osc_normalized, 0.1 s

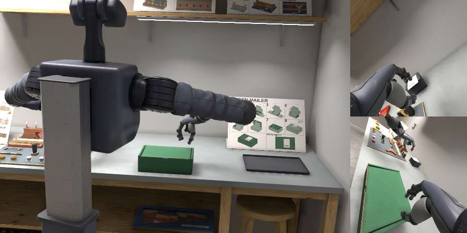R 588 -141 986, 5 15 -99, 38 91 16, 35, tips 15 21 124, 24 71 125, 6 72 125, -10 40 66, -21 39 60. L 649 335 998, 58 16 -80, -78 -17 -61, 37, tips 15 -21 124, 23 -73 125, 7 -74 125, -10 -40 66, -21 -39 60. Base. Camera -1027 -675 1504, 91 33 -23, 35 -94 3

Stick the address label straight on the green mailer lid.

[0.032, -0.023, 0.007, 0.016, -0.005, 0.027, 0.59, -0.001, 0.025, 0.001, 0.000, 0.011, 0.000, 0.000, -0.019, 0.001, 0.000, 0.000, 0.000, 0.000, 0.000, 0.000, 0.065, 0.079, -0.032, 0.009, -0.033, 0.062, 0.40, 0.000, -0.051, -0.006, 0.000, 0.032, -0.006, 0.000, 0.029, -0.006, 0.000, -0.003, -0.013, -0.003, 0.000, -0.011, 0.000, 0.000, 0.000]
